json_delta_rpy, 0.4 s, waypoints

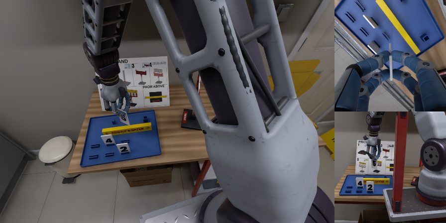R 685 228 1040, 1 0 -100, 70 -71 0, 0, tips 18 -6 145, 18 8 146, -18 9 145, -18 -6 145. Base. Head -17 47. Camera 213 167 1505, 65 -19 -73, -29 -96 0

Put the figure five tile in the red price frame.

{"arm": {"position": {"x": -13.0, "y": -136.7, "z": 57.4}, "rotation": {"roll": -0.3, "pitch": 0.0, "yaw": -29.3}, "thumb": {"thumb_x": 0.0, "thumb_y": 25.6, "thumb_z": -16.8}, "index": {"index_x": 0.0, "index_y": -37.2, "index_z": -26.2}, "middle": {"middle_x": 0.0, "middle_y": -36.1, "middle_z": -25.0}, "ring": {"ring_x": 0.0, "ring_y": 34.8, "ring_z": -25.8}}, "base": {"forward": 0.0, "left": -0.2, "turn_left": 0.0}}
